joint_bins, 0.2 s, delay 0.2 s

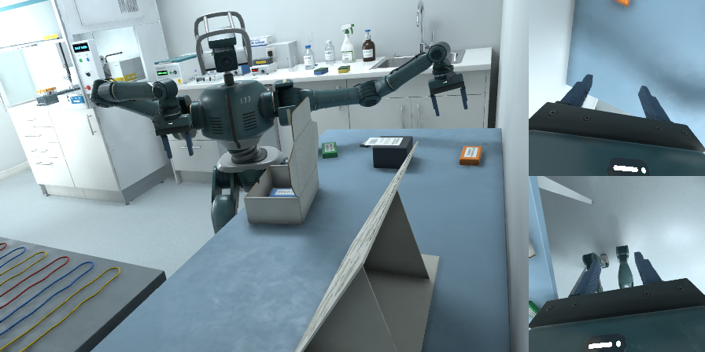R joints 132 39 -110 108 -58 88 -117, 396 -149 158, 1 0 -100, 1 -100 0, 60. L joints 124 101 -81 58 55 -110 -70, 175 795 118, 5 19 -98, -27 -94 -20, 82. Torso joints 243. Base. Camera 1645 233 546, -92 -9 -37, -3 99 -15

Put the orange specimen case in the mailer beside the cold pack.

128 128 128 128 128 128 128 140 128 128 128 128 128 128 128 190 128 131 130 112
